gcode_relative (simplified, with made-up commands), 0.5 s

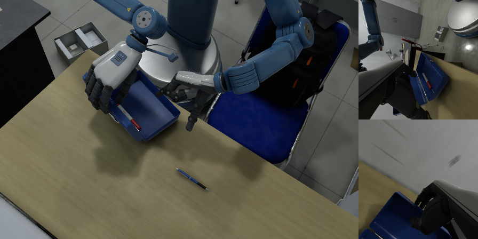R 790 261 210, 27 -4 -96, 95 -14 28, 38, tips 21 38 176, 30 98 178, 5 97 178, -18 95 173, -39 98 155. L 655 410 140, 64 -17 -75, 27 96 0, 99, tips 21 16 175, 22 -149 176, 9 -62 105, -14 -57 94, -30 -55 85. Camera 1191 715 1177, -43 -23 -87, -57 82 7

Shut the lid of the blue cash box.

T1 G91 G1 X-58.0 Y17.2 Z3.6 A-0.3 B-1.3 C2.4 S34.4
T1 M100 (thumb) -0.3 -3.0 -0.2
T1 M100 (index) 0.0 0.4 -0.4
T1 M100 (middle) -0.4 0.4 -0.3
T1 M100 (ring) 0.0 3.1 0.0
T1 M100 (little) -0.1 3.3 0.0
T2 G91 G1 X7.9 Y95.9 Z20.1 A0.0 B0.0 C0.0 S99.4
